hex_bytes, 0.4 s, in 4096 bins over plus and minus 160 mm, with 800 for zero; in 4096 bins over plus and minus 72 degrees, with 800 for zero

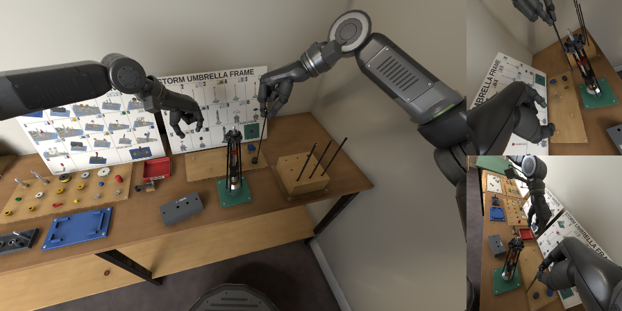R 85 291 409, -19 97 -18, -89 -9 45, 0, tips 15 38 124, 16 52 126, 7 45 66, -10 41 59, -22 41 53. L -129 370 428, 0 100 0, -83 0 -55, 20, tips 15 -22 124, 15 -71 125, 6 -44 75, -10 -40 66, -21 -39 59. Base. Head 1 44. Camera 592, 0 75 67, 100 0 0

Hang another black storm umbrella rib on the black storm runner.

8D1A3189E86F80F650FFF8008008008008008008008008008008008008008008007FC802801800800800C9D800800800800800800800800800800800800800800800800800800800800
